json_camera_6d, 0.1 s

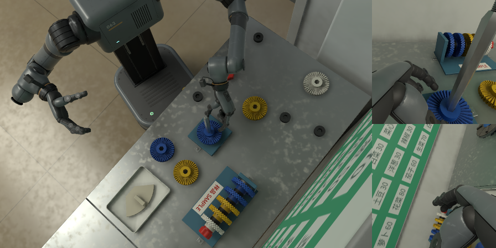R -332 -38 1258, 98 4 -20, -3 100 5, 96, tips 17 -13 122, 29 106 124, 6 107 125, -18 107 121. L 112 -8 1517, -40 68 61, -76 -62 19, 37, tips 17 -11 124, 27 -83 125, 6 -45 69, -13 -42 61. Base. Camera 1534, -12 -29 -95
{"right": {"position": [-0.332, -0.038, 1.258], "rotation": [-0.203, 0.046, -0.978, -0.035, 0.998, 0.054], "gripper": 0.096, "thumb": [0.017, -0.013, 0.122], "index": [0.029, 0.106, 0.124], "middle": [0.006, 0.107, 0.125], "ring": [-0.018, 0.107, 0.121]}, "left": {"position": [0.112, -0.008, 1.517], "rotation": [-0.509, 0.391, -0.767, -0.764, -0.616, 0.193], "gripper": 0.037, "thumb": [0.017, -0.011, 0.124], "index": [0.027, -0.083, 0.125], "middle": [0.006, -0.045, 0.069], "ring": [-0.013, -0.042, 0.061]}, "base": [0.000, 0.000, 0.000]}

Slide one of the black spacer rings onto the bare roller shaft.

{"right": {"position": [-0.332, -0.038, 1.258], "rotation": [-0.202, 0.045, -0.978, -0.035, 0.998, 0.054], "gripper": 0.096, "thumb": [0.017, -0.013, 0.122], "index": [0.029, 0.106, 0.124], "middle": [0.006, 0.107, 0.125], "ring": [-0.018, 0.107, 0.121]}, "left": {"position": [0.123, -0.049, 1.521], "rotation": [-0.548, 0.373, -0.749, -0.725, -0.658, 0.203], "gripper": 0.038, "thumb": [0.017, -0.010, 0.124], "index": [0.026, -0.083, 0.125], "middle": [0.006, -0.044, 0.074], "ring": [-0.013, -0.041, 0.066]}, "base": [0.000, 0.000, 0.000]}
